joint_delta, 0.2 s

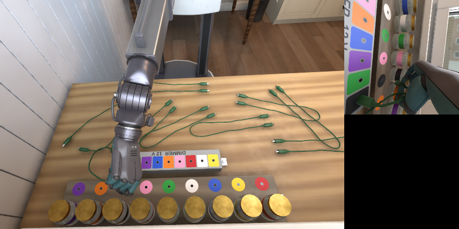R joints 0 82 210 -14 -24 -46, 907 -44 83, 46 -59 -66, 79 62 0, 0, tips 18 36 104, 19 58 104, 7 32 70, -8 28 65, -17 31 56. Torso joints 609. Base. Camera 1004 143 582, -55 -11 -83, -13 99 -5

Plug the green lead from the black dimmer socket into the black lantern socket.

R500500499503502499500t501507496i502491495m500500499r500500499l501500501 B500500500
